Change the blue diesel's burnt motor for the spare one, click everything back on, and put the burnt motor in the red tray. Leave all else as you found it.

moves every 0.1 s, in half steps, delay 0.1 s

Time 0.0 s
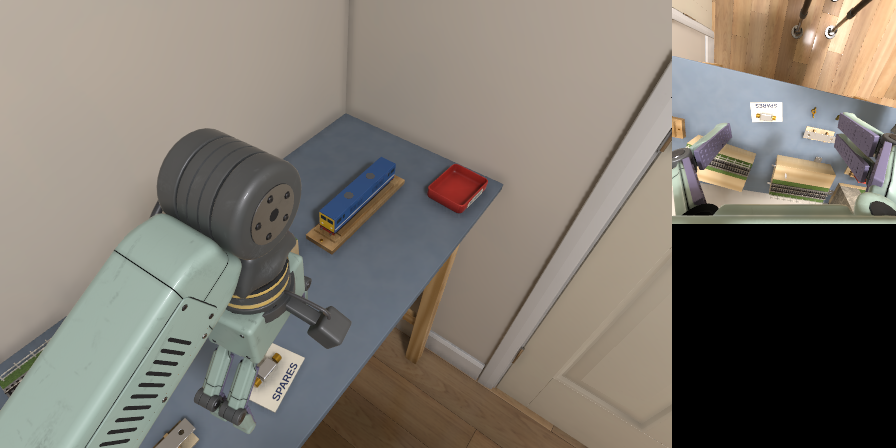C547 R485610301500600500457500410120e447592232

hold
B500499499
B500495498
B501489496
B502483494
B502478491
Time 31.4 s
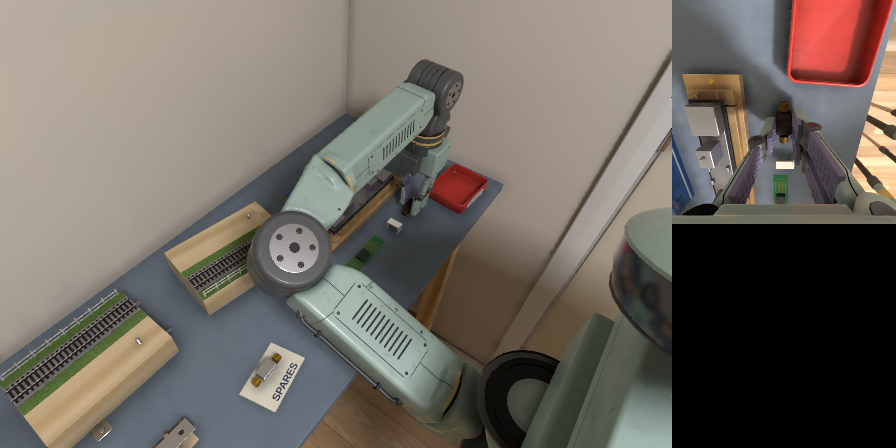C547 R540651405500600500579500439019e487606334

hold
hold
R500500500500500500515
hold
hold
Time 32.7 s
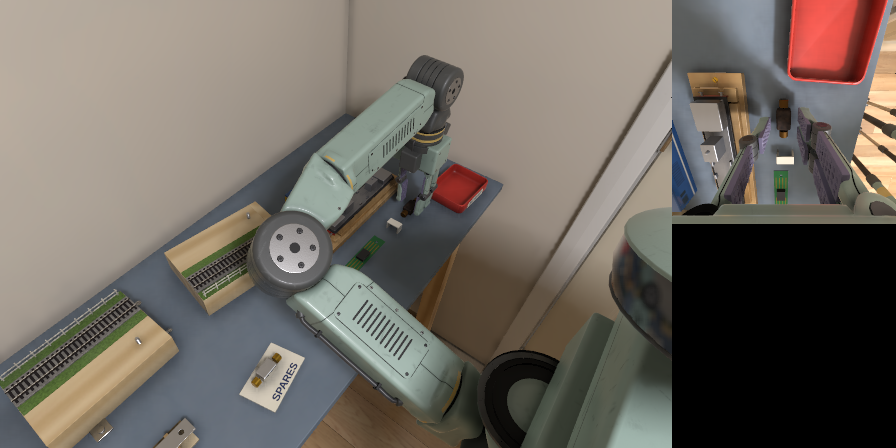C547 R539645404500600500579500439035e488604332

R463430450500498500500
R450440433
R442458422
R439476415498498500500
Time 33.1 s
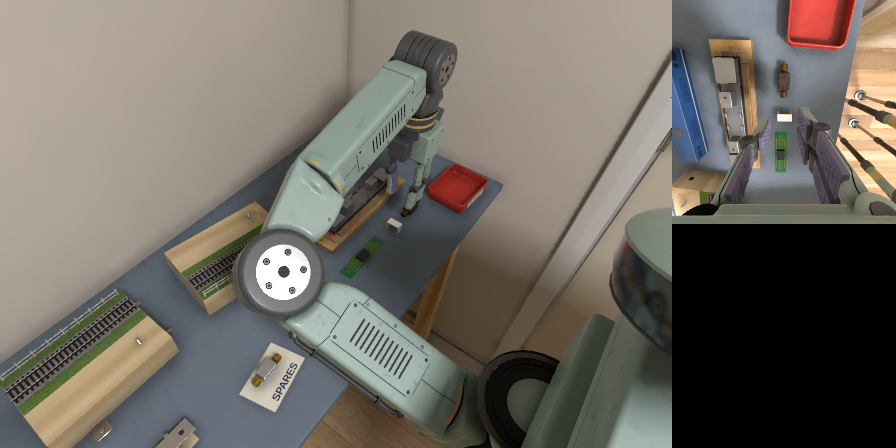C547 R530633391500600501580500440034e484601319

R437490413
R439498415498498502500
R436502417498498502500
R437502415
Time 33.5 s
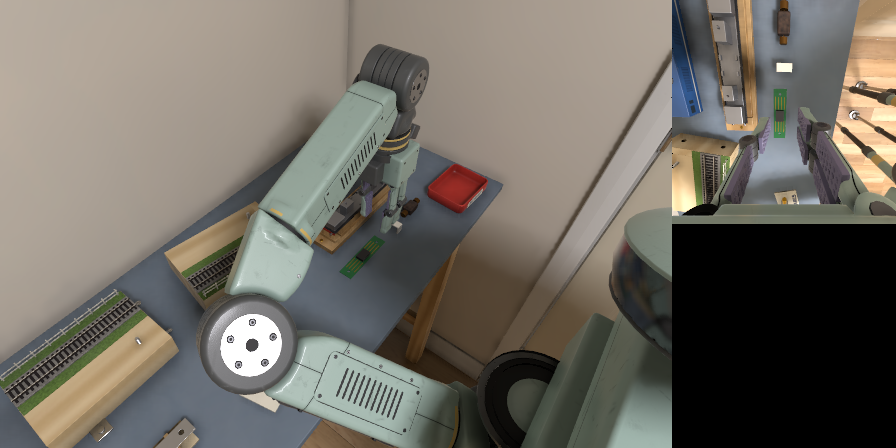C547 R517631373500600501581501441035e477605300

R437502415498498500500e489522403
R437502415e501510393
R437500415498498500500e514500389
R439500415498498500500e524498388
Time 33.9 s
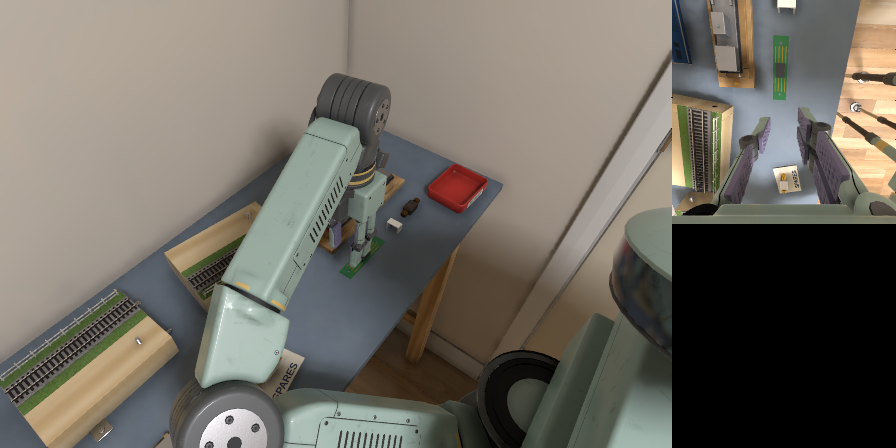C547 R504632356500600500581500442035e477608278

R439500415e536492388
R439500415e536500398
R439500415500498500500e542500403
R438506417e551496407
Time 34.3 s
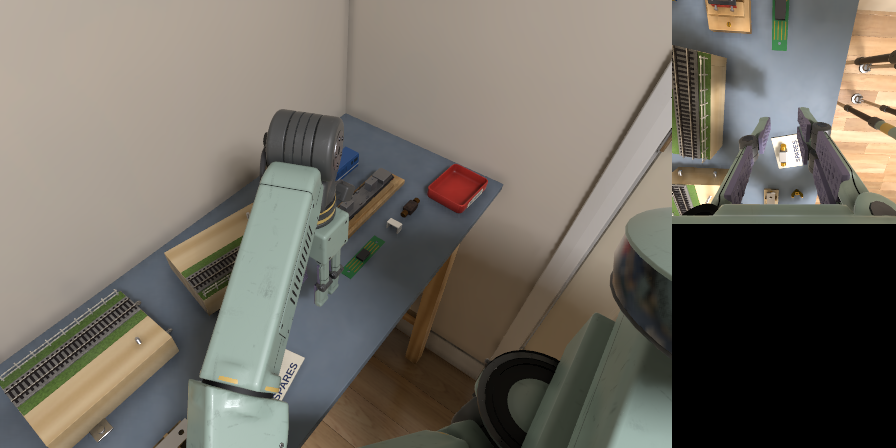C547 R491632338500600501582500443034e484608256

R438512417498498502500e552500415
R443524424498498502500e546508428
R455540440e540510442
R466548456500498500500e528516454
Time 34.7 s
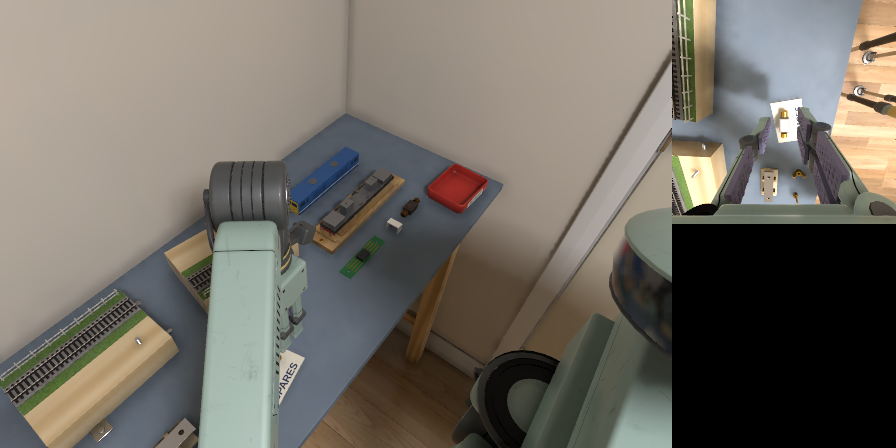C547 R480636323500600500583500444035e494609240

R478546472
R488534486
R497520495
R500510500
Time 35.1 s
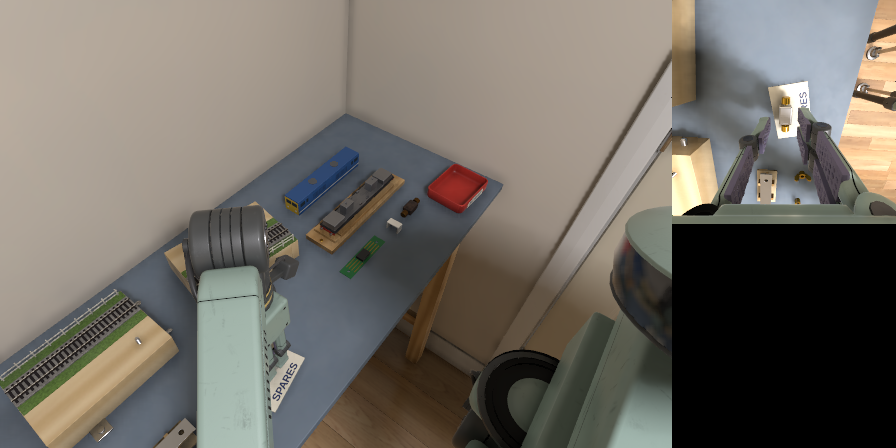C547 R477644319500600500583500444035e496613236

R500504500
hold
hold
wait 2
R502508500
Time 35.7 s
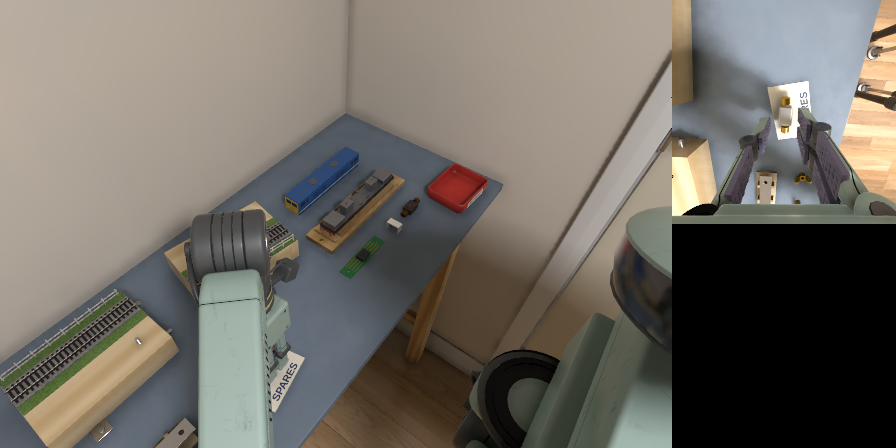C547 R477644319500600500583500444034e496614236

R504516499500502500500
R504526499
R502528500
R500522500
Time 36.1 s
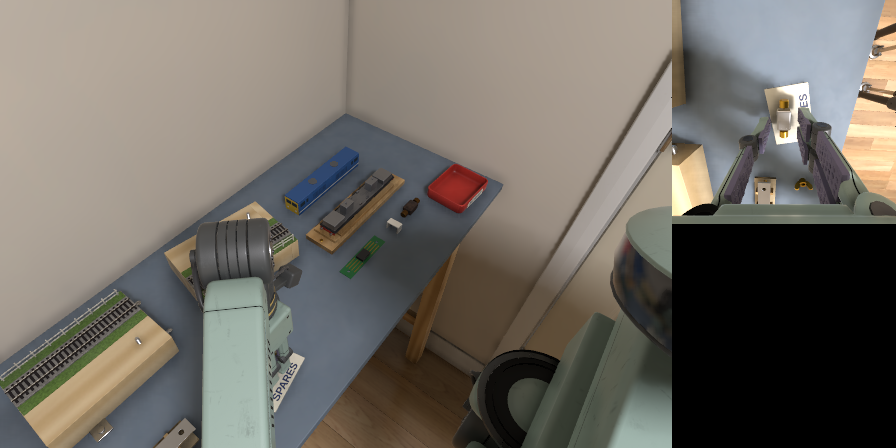C547 R477649319500600500582500443034e495616235

R500512500
hold
hold
R500500500500500500480
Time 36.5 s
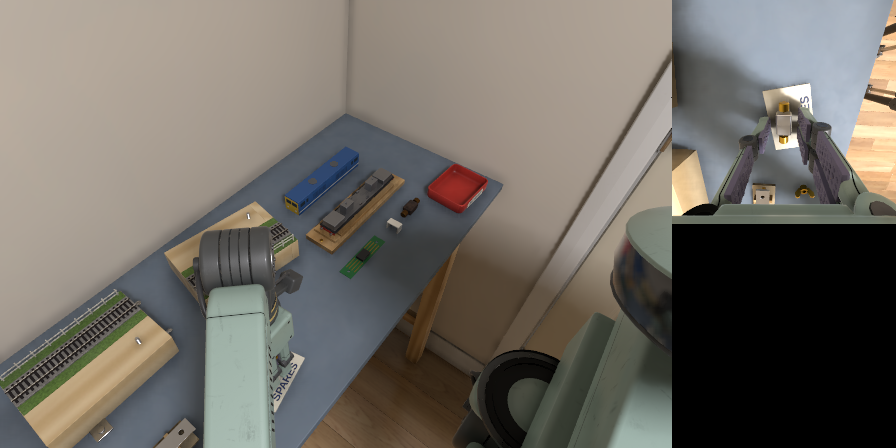C547 R477651319500600500582500443035e495617235

hold
hold
hold
hold
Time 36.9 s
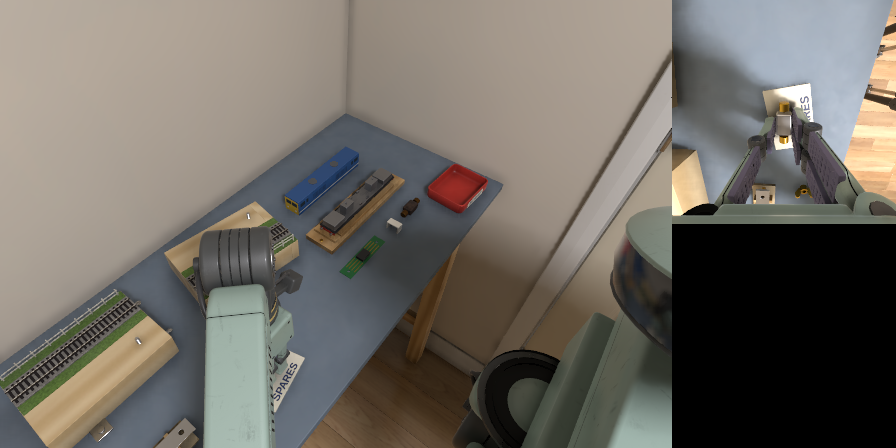C547 R477651319500600500582500443020e495617235

hold
R500500500500500500494
hold
R500498500
R500488500
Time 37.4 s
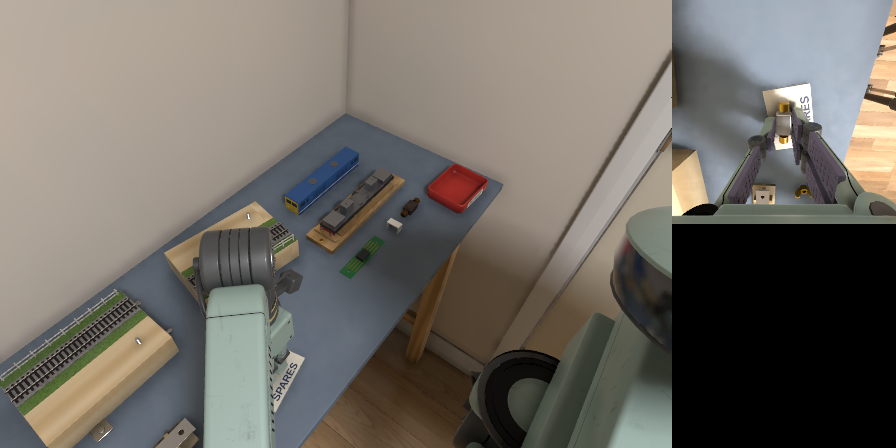C547 R477651319500600500582500443019e495617235

R500476502
R504456511
R510438524
R521428546
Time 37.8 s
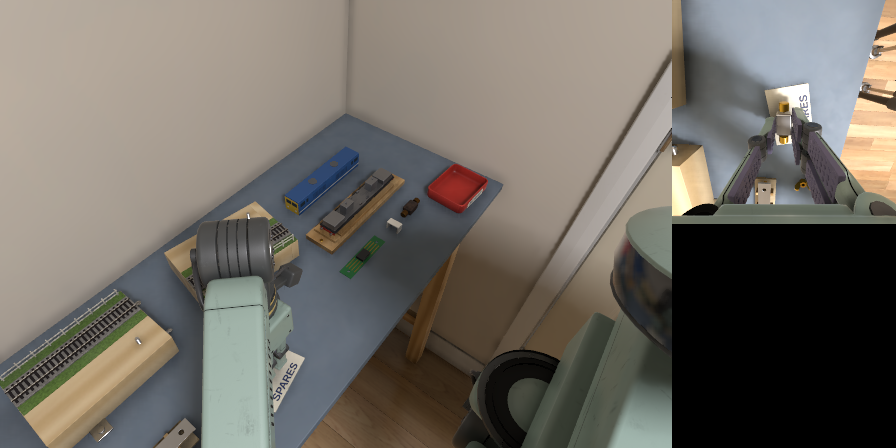C547 R478644320500600500582500443019e495612238

R528430567500502500500
R535444585e469456580
R538464591500502500500e462472587
R540486591500502500500e468476584
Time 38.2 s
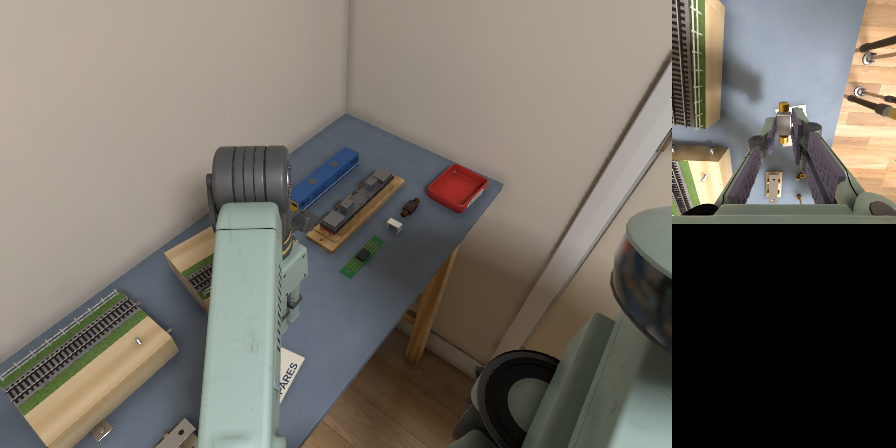C547 R484631335500600500582500443019e489602254

R540496591
R539500595502502500500
R538502593502502500500e471494593
R540502593e472500597
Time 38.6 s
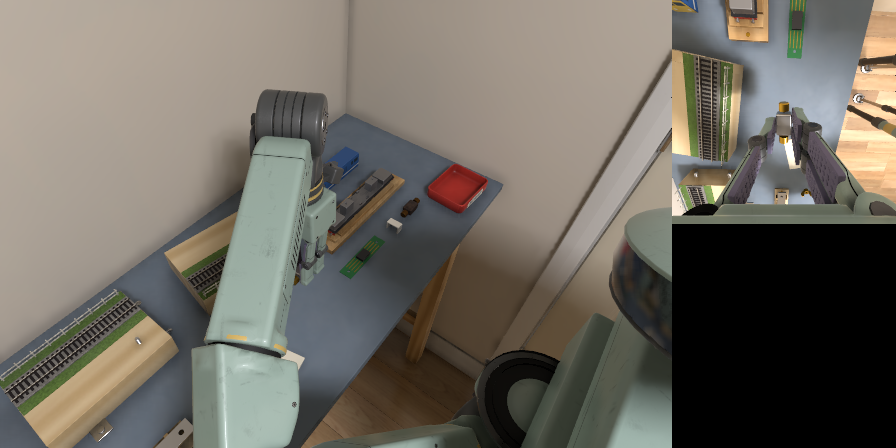C547 R492630354500600499581500442019e484598272

R540502593502502500500e473506603
R538500591e482508602
R539500595502502500500e494500602
R538502593e500506603
